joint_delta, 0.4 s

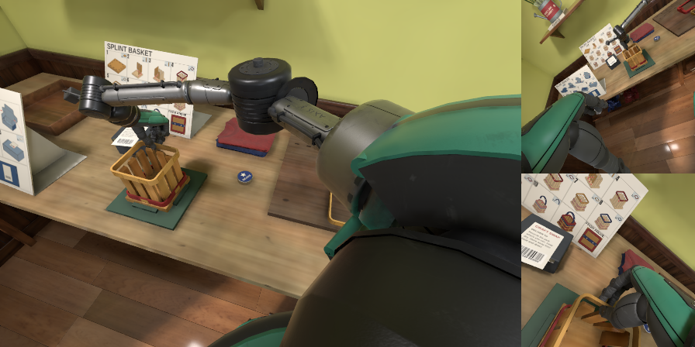R joints 87 19 -95 57 53 -89 105, 645 -189 149, 1 2 -100, 46 -89 -1, 0, tips 15 39 124, 24 54 125, 6 55 125, -10 42 56, -22 42 51. L joints -14 94 58 87 119 -103 -37, 361 457 487, 0 1 -100, -66 75 1, 96, tips 15 12 123, 21 -106 124, 4 -106 125, -13 -107 122, -28 -104 102. Torso joints 311. Base. Head -44 45. Camera 85 -56 567, 47 -49 -73, -69 -72 4

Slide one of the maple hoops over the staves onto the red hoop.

R489496499491494510503499t501515495i498492497m500493497r500500500l500500500 B500500500
